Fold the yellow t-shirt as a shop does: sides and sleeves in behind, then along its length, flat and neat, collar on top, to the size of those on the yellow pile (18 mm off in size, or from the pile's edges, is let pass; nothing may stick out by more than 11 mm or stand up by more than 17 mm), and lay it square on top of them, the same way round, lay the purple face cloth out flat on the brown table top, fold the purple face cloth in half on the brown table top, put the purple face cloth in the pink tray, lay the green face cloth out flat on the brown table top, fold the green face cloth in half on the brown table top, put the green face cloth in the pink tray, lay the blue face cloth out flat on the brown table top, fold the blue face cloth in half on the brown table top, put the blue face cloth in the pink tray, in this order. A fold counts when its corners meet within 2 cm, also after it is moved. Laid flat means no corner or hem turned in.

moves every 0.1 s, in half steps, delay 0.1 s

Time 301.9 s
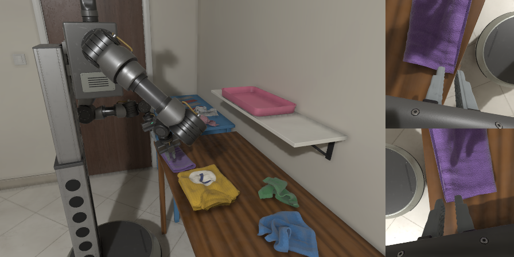C523 R479656529512593534587474542018e502580448 L455655580532594492413526459018e361611569

Re487482494 Le503468492
Re487482494 Le503468492
Re487482494 Le503468492
Re487482494 Le503468492
Re487482494 Le503468492
Re487482494 Le503468492
Re487482494 Le503468492
Re487482494 Le503468492
Re487482494 Le503468492
Re487482494 Le503468492
Re487482494 Le503468492
Re487482494 Le503468492
Re487482494 Le503468492
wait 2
R505508504495500503515 L506508502504500495515
R508516507489502507500 L510516501508498490500
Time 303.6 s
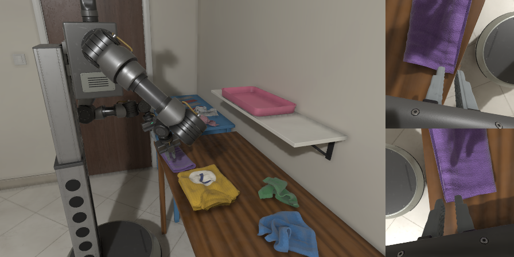C523 R479655529512593534587474542018e502580448 L455655579532594492413526459018e361611569

R513524513486502510500 L514524503511498487500
R512526515484502509500 L516528503509500484500
R515526513484502509500 L516526503509500484500
R512522508487502508500 L513520500509498486500
L506512500
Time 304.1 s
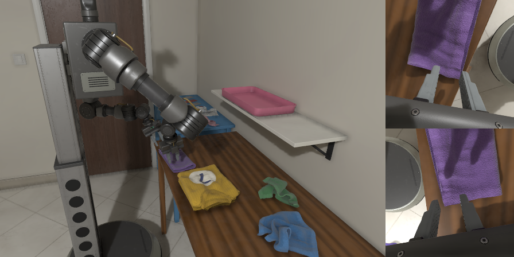C523 R481661532506597524589484543033e503580459 L458661580542591499417538460033e359611593

R502504501
hold
hold
hold
L501500498e510498535
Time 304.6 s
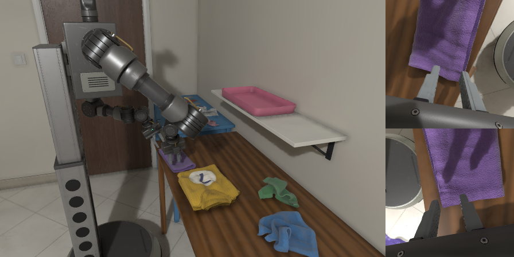C523 R482663532504598521590488543033e504580461 L459662580545589502418542461033e360611598

Le524492580
Le540484608
Le547478606
Le553474600
Le558470591
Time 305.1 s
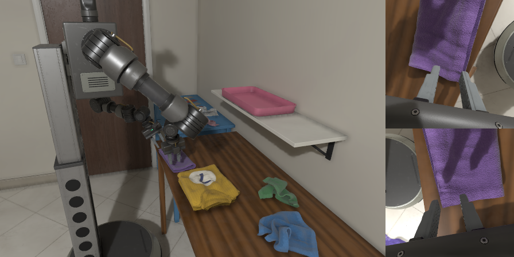C523 R482662533504598521590488543033e504580461 L459662580545589503418543461033e367608616

Le563468582
Le566466573
Le569464565
Le572462556
Le575460548
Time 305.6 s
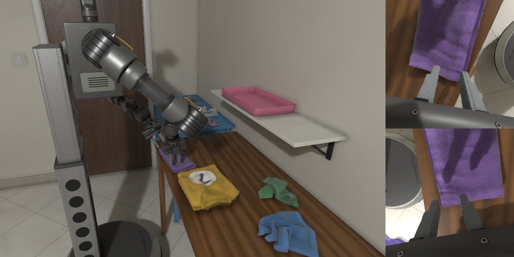C523 R482663532504598521590488543033e504580461 L459662580545589503419543461033e384600636

Le579458541
Le582456533
L499500497e584456526
Le587454518
Le591452511
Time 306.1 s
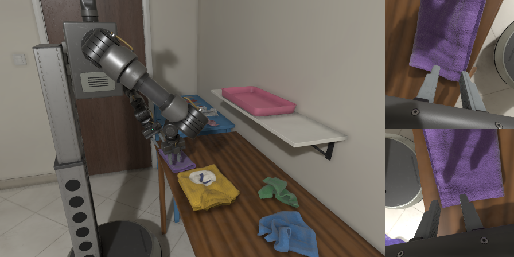C523 R482663532504598521590488543033e504580461 L459662580545589503418543461033e404589646

Le592452503
Le595450494
Le594448483
Le592448476
L497502501e561466480
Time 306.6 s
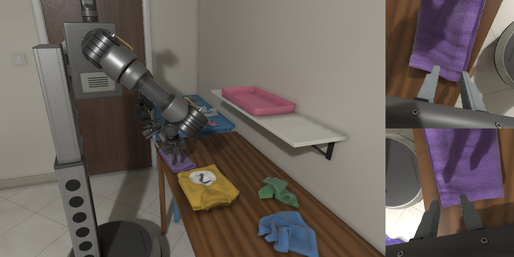C523 R482662533504598521590488543033e504580461 L459662580546589502418543461033e428576646

Le525486489
hold
hold
hold
R500502500 L501502498499500504500
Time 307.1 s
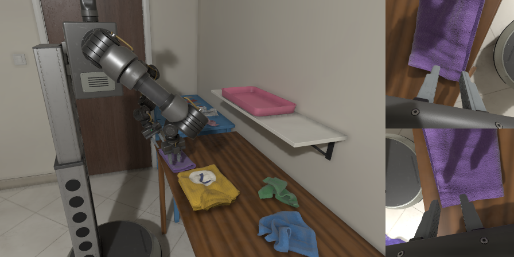C523 R482662533504598521590488543033e504580461 L459663580545589502418542461033e436572644

R499504497 L503504499497500509500
R496508499 L501508498493500515500
R496512499 L500512500492500518500
R498516499 L500514500489500520500
R499518497 L500516500491500522500
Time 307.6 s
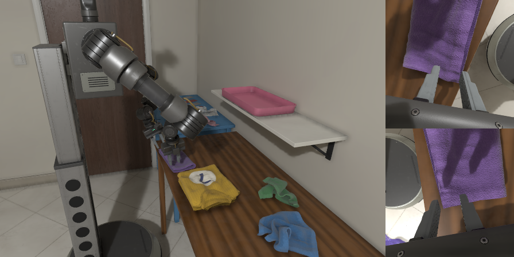C523 R482664532504598521590488543033e503581461 L459664580537593499415533460033e434573644

R499520497 L500518500491500522500
R498520499499500502500 L501520498491500520500
R498522499 L500524500492500516500
R500524500 L500524500494502511500
R498522499 L499520502
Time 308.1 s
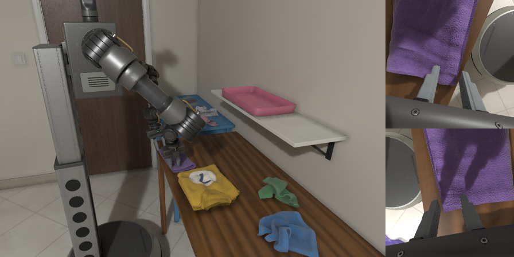C523 R482669532503598521590488543033e501583461 L459669580521597491411515458033e435572644

R500516500 L500516500497500501500
R500508500
L498504499
hold
hold
hold
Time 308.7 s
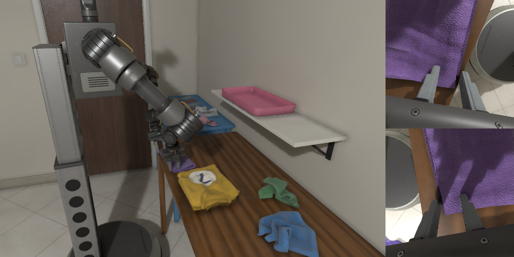C523 R482673532503598521590488543033e500584461 L459672580518598489410512458033e434574643

R499502502 L500502500
R499506502 L503506499
R499508502 L503508499
R499508502 L501506498
R499506502 L500506500
hold
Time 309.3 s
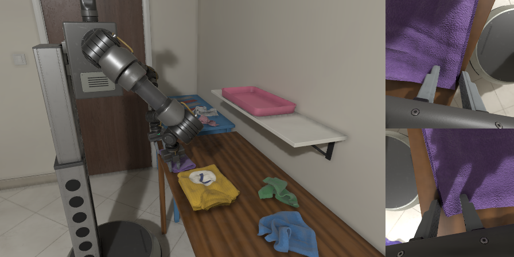C523 R482674532503598521590488543033e499585461 L459674580519598489410512458033e434574643

hold
hold
R499504502
L500504500
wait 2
R500504500500500500497 L502504501499500502497
R502504501500500500496 L502502501499500502508
R503504503500500500508 L504502501
R503504503499500502497 L506504502500500500497
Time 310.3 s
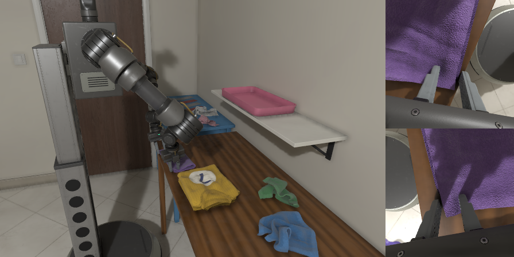C523 R482674532504598521590488543029e499585461 L459674580518598489410512458031e434574643

R506504502 L508502503
R508504503 L508502503
R506504502500500500497 L508504503499500502497
R508502503 L507502504
R506504502500500500497 L507502504500500500497
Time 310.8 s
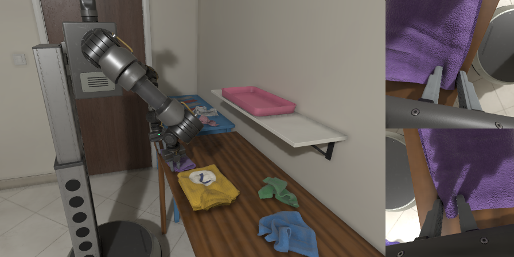C523 R483674533503598521590488543023e500584461 L461674580518598489410512458025e434574642

R506504502
R504504501499500502497 L502504501500500500497
hold
R500504500500500500497 L500504500500500500497
hold
